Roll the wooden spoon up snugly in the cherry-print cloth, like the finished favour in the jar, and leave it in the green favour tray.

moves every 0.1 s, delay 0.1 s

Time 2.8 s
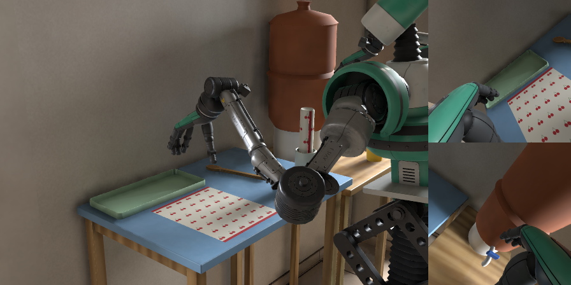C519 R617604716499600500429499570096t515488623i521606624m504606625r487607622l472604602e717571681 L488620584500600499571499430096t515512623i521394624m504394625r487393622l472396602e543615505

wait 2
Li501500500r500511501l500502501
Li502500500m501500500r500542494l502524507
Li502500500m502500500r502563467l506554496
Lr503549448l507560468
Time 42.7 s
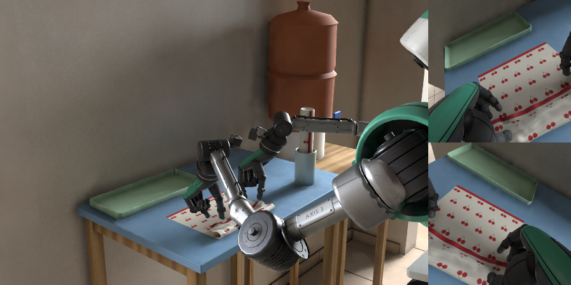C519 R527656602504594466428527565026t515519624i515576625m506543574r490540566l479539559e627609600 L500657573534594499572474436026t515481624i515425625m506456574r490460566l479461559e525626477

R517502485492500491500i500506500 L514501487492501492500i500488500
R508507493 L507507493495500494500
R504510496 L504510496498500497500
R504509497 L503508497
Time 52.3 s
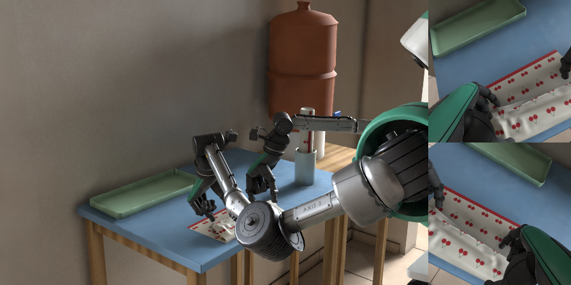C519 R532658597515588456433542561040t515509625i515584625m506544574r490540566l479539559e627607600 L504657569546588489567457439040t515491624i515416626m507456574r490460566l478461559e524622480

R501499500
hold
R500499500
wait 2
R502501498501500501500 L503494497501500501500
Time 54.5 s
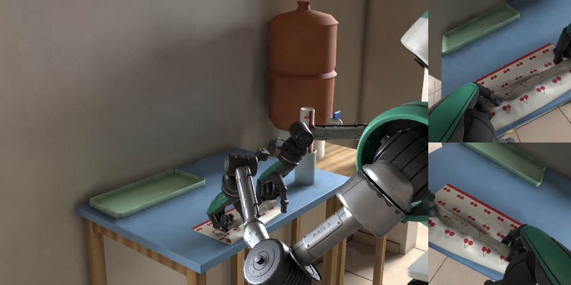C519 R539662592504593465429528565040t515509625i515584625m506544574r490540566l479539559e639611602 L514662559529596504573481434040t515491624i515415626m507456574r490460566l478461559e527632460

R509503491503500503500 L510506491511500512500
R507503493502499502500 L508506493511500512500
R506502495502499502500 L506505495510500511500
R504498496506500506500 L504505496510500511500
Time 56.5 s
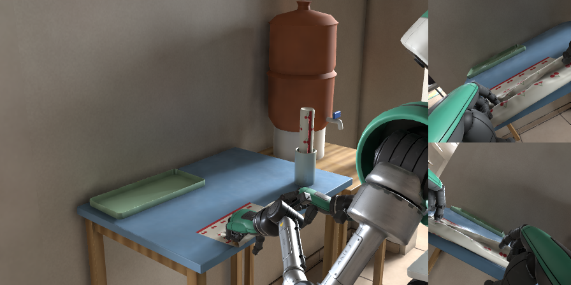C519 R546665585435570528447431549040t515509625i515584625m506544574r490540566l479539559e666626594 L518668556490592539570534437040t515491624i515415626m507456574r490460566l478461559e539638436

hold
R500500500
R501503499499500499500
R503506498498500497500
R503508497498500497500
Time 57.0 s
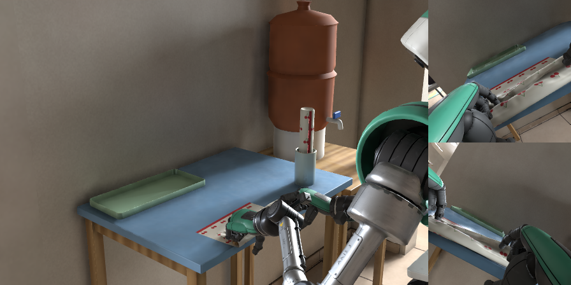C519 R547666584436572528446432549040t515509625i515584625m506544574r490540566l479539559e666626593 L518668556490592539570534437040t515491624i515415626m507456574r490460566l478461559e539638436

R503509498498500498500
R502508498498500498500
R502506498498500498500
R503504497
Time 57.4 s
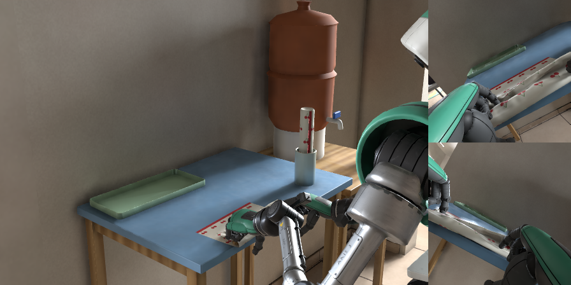C519 R548669583438574526444435551040t515509625i515584625m506544574r490540566l479539559e667627593 L518668556490592539570534437040t515491624i515415626m507456574r490460566l478461559e539638436

R504503497
R504502497
R504501496
R505500496
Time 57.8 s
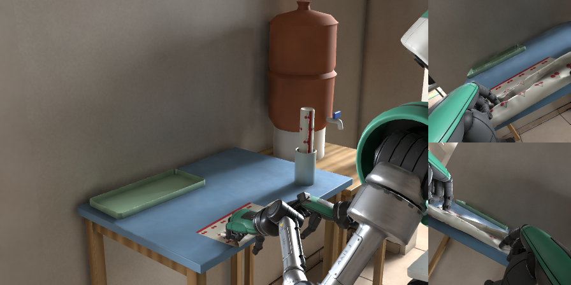C519 R549670582438575525443436552040t515509625i515584625m506544574r490540566l479539559e667627593 L518668556490592539570534437040t515491624i515415626m507456574r490460566l478461559e539638436

R505500496
hold
hold
hold
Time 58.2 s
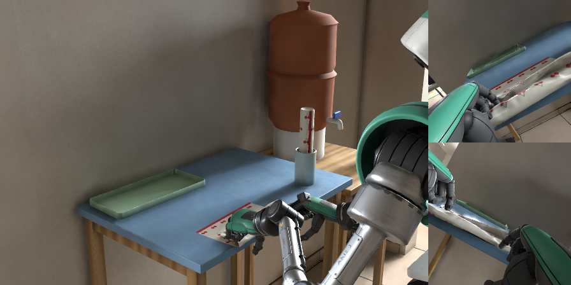C519 R550670581438574525443436551040t515509625i515584625m506544574r490540566l479539559e668627592 L518668556490592539570534437040t515491624i515415626m507456574r490460566l478461559e539638436

hold
hold
hold
R500501499
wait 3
R499492501497500496500
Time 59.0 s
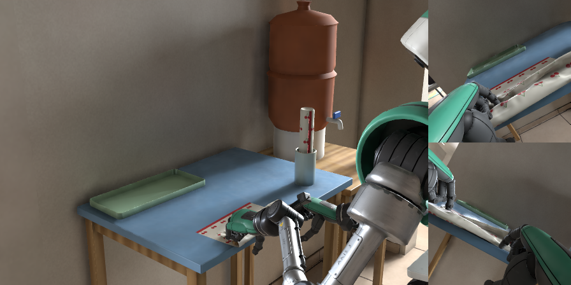C519 R550671581438574525443436551040t515509625i515584625m506544574r490540566l479539559e668628592 L518668556490592539570534437040t515491624i515415626m507456574r490460566l478461559e539638436

R498484503493500492500e497487511
R494479506491500490500e493483515
R491481509489500488500
R488486512489500487500
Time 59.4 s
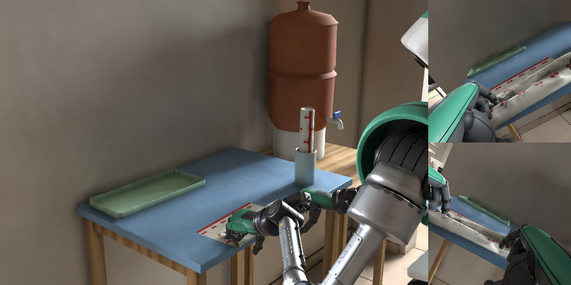C519 R549665582447583518437447557040t515509625i515584625m506544574r490540566l479539559e667623596 L518668556490592539570534437040t515491624i515415626m507456574r490460566l478461559e539638436

R487491512488500487500
R487498511489500488500
R489502510490500489500
R491505509492500491500
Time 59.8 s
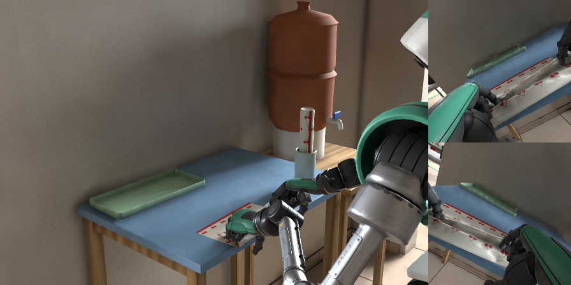C519 R545663586462592504430469564040t515509625i515584625m506544574r490540566l479539559e661619600 L518668556490592539570534437040t515491624i515415626m507456574r490460566l478461559e539638436

R493505507494500494500
R498505502
R503503498500500500500
R507503494503500503500
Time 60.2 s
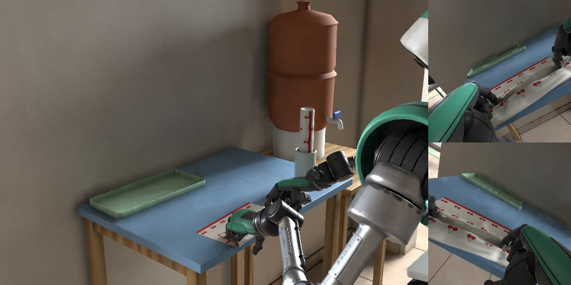C519 R543665588469595497427478565040t515509625i515584625m506544574r490540566l479539559e657617601 L518668556490592539570534437040t515491624i515415626m507456574r490460566l478461559e539638436

R508503493504500505500
R508503492505500505500
R507503493505500505500
R505502496
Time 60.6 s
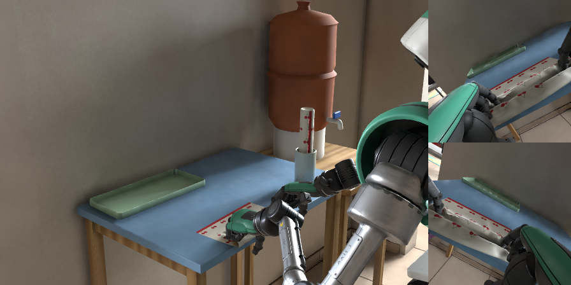C519 R546666585463593503429470564040t515509625i515584625m506544574r490540566l479539559e660619600 L518668556490592539570534437040t515491624i515415626m507456574r490460566l478461559e539638436

R502500498
hold
hold
hold
R498501502505500506500t500504500i500495500e502503498 L498499501t500493500i500505500
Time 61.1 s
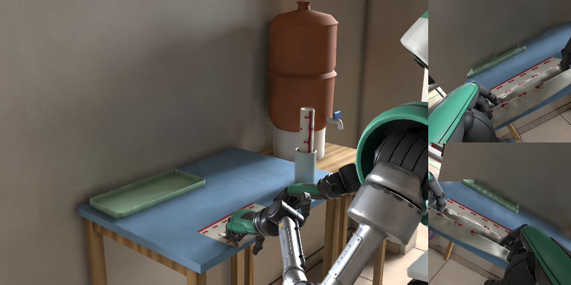C519 R546666585462592504430468563040t515509625i515584625m506544574r490540566l479539559e662620599 L518668556490592539570534437040t515491624i515415626m507456574r490460566l478461559e539638436

R497502503510500511500 L496498503501500501500t500487500i500510500
R498503502511500512500t500504500i500495500 L496498504502500502500t500488500i500511500
R499501500508500509500t500503500i500495500 L497499503502500502500t500490500i500512500
R499500500506500507500t500503500i500495500 L498499502t500491500i500507500
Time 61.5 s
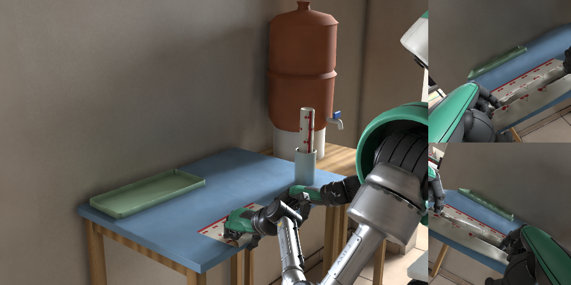C519 R545667586449585516436450558032t515514625i515578625m506544574r490540566l479539559e664623596 L517668558488591541569537438021t515478625i515427626m507456574r490460566l478461559e539639437

R499500500504500505500t500504500i500495500 L498499501t500498500i500507500
R499500500503500504500t500504500i500495500 L499498501499500499500t500501500i500504500
R500498500503500503500t500504500i500495500 L499497501497500496500t500496499i501509498m500500499r500500499l501500499
R500498500503500503500t500504500i500495500 L498495502492500491500t500492499i501509498m500500497r500500497l501500497
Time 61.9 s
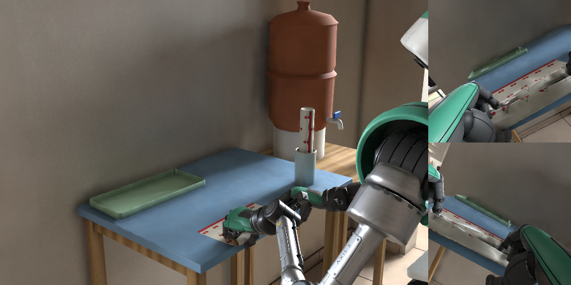C519 R544666586444580520439444555025t515518625i515572626m506544574r490540566l479539559e664625595 L516667558490591539569535437018t515477625i515432626m507456574r490460566l479461559e538638438

R500498500502500502500t500505500i500495500 L497494503487500486500
R500498500502500502500t500505500i500495500 L498494503487500486500m500500497r500500497l500500497
R500497500502500502500t500505500i500495500 L498495502489500488500i501506499m500500497r500500497
R500497500t500505500i500494500 L498496502491500489500t501496499m500500497l500499498
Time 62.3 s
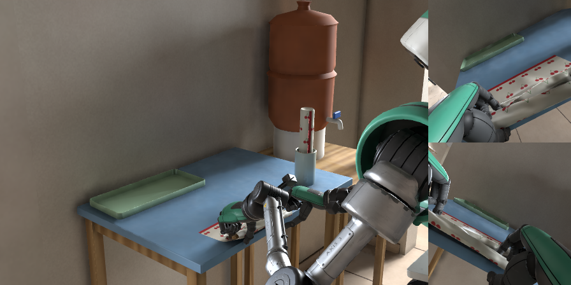C519 R544665587442578523441440554016t516524625i515566626m506544574r490540566l479539559e665626595 L516666558507597524574511433012t514473624i515435625m507456570r490460562l479461556e532636445

R499496501499500499500t499505500i500494500 L497496502490500489500t501495499m500500497r500499498
R496494505491500491500t499505500i500494500e492488510 L497497504487500486500l500499499
R492492509483500482500t500505500i501494500e484479517 L495496505484500482500t500497500i500505499
R491490510479500476500t500505500i501494500e477474519 L494496506482500479500t500496500i500505499
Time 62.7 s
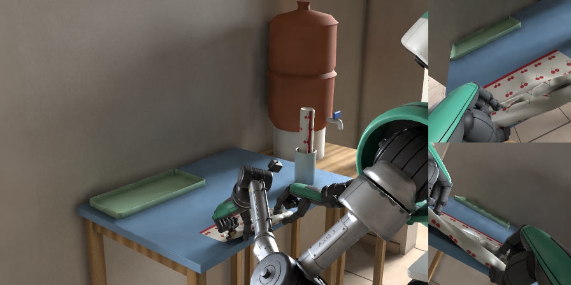C519 R543664588451586513435454560006t515530625i516559626m506544574r490540566l479539559e662621598 L515664559526596507574485434009t515470624i516437625m507456567r490459560l478459554e528633456

R491490509477500474500t500506500i501494500e472476516 L494496506481501478500t500497499i500504499m500500501
R490491510474501471500t500506499i501493499e466484510 L494496507480501477500t500498499
R489493511471501468500t500508499i500497499e456488505 L493497507479500477500t500499500i500503500m500500502r500500501l501501501
R488494511469500467500t501506499i501493498 L493498508482500480500i500501500m500500502r500500502
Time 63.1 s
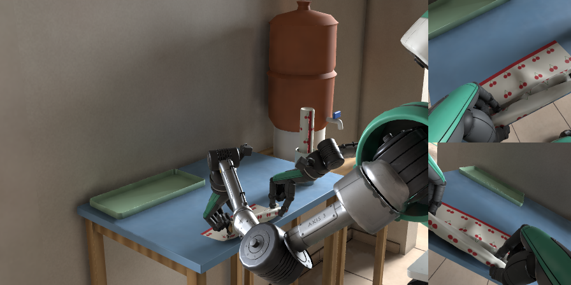C519 R540661591488597481427505568003t515532625i516557627m506544574r490540566l479539559e648614602 L513663561555581481562445444006t515469624i516440625m507456568r490459560l479460554e525626475

R487496510470500468500t501509498i502489497m500500498r500500498l500500499 L493500507486500485500t500501500m499500503l500501502
R488498509473500471500t501509497m500500497r500500497l500500497 L494501505491500490500t500501500m499500503r500500503l500500502
R491500506478499476500i501488496m500500497 L495500503495500495500m500500503l500500502
R494501506483500481500m500500497r500500497l500500498 L496500502r500501502l500500502
